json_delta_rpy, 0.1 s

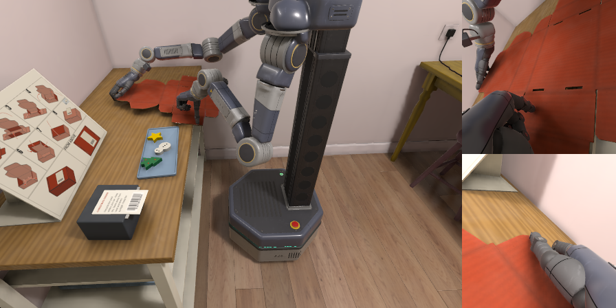R 712 -174 764, 9 20 -98, 88 44 17, 0, tips 64 95 79, 23 81 105, 5 84 111, -13 78 106, -31 69 91. L 401 -15 775, 19 1 -98, -65 75 -12, 72, tips 13 11 123, 15 -108 123, 6 -44 75, -10 -40 66, -21 -39 60. Base. Camera 240 919 1310, -1 -78 -63, -100 3 -2

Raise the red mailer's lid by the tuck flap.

{"right": {"position": {"x": -0.4, "y": 0.1, "z": -0.2}}, "left": {"grip": 0.74, "thumb": {"thumb_x": 0.2, "thumb_y": 2.4, "thumb_z": -0.5}}}
